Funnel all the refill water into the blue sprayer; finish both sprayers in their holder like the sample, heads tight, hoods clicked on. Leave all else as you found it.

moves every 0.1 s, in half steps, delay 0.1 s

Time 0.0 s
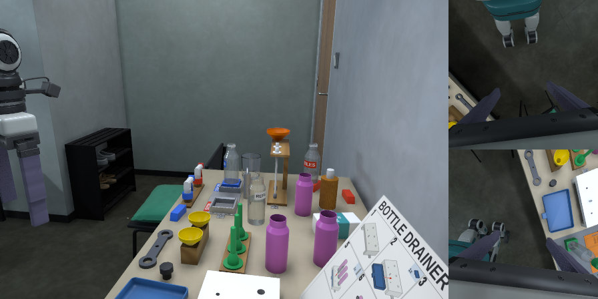C516 R407565375500600500577500436128e382522309 L352556463500600500423500564128e279505456

hold
R500496500 L500496500
R500488500e500488500 L500488500e500488500
R500478500e500476500 L500478500e500474500
R500466500e502466500 L500466500e498464500
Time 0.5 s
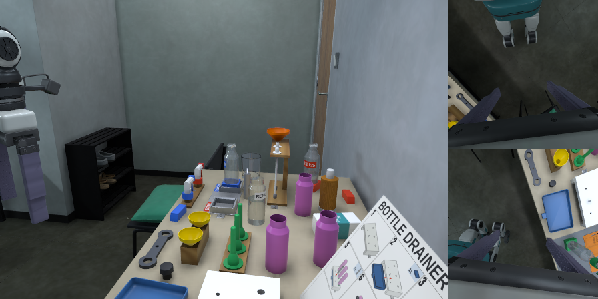C516 R407562375500600500577500436128e382519309 L352554463500600500423500564128e279503455

R500458500e500460500 L500456500e500460500
R500448500e497452503 L500448500e502458500
R500450500e497454503 L500450500e502458500
R500456500e500458500 L500458500e502458500
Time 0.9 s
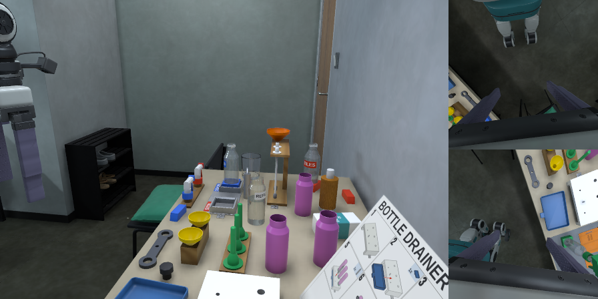C516 R407552375500600500577500436128e382509309 L352543463500600500423500564128e279494455

R500458500e500458500 L500458500e502458500
R500460500e500458500 L500460500e500458500
R500460500e500458500 L500460500e500458500
R500458500e500460500 L500458500e500458500
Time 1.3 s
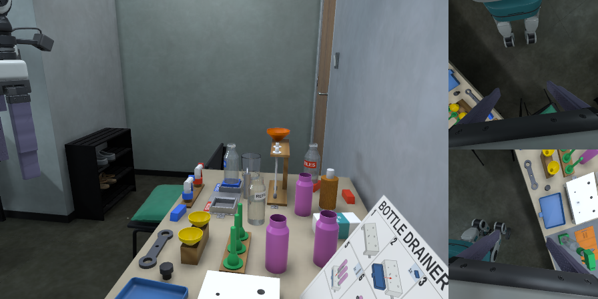C516 R407542375500600500577500436128e382500309 L352534463500600500423500564128e279484455

R500458500e500458500 L500456500e500458500
R500458500e500458500 L500458500e500458500
R500460500e500458500 L500460500e500458500
R500460500e500460500 L500462500e500458500
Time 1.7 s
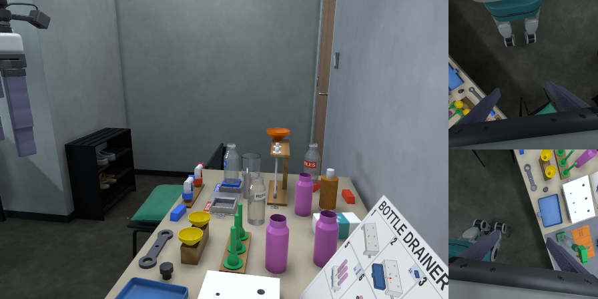C516 R407533375500600500577500436128e382491309 L352525463500600500423500564128e279475455

R500460500e500460500 L500460500e500460500
R500460500e500460500 L500460500e500460500
R500460500e500460500 L500460500e500460500
R500460500e500460500 L500460500e500460500
